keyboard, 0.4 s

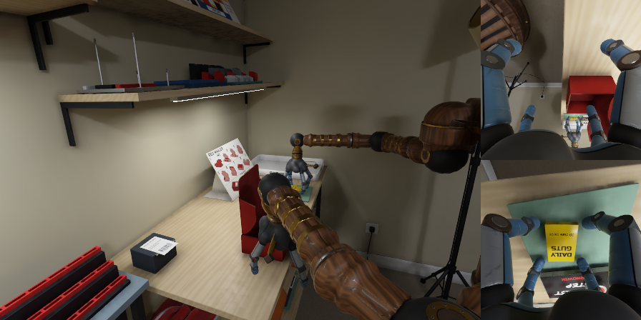R 304 612 1446, 0 100 0, -96 0 -28, 110, tips 0 -65 179, 65 0 178, 0 65 179, -65 0 179. L 115 522 708, 15 93 35, -91 26 -32, 184, tips 0 102 179, 102 0 179, 0 -101 179, -102 0 179. Base. Camera 1439, -1 29 96, 100 4 0

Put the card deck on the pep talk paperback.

R> x29 thumb 0 16 0 index -15 0 0 middle 0 -15 0 ring 13 -1 0 L> x1
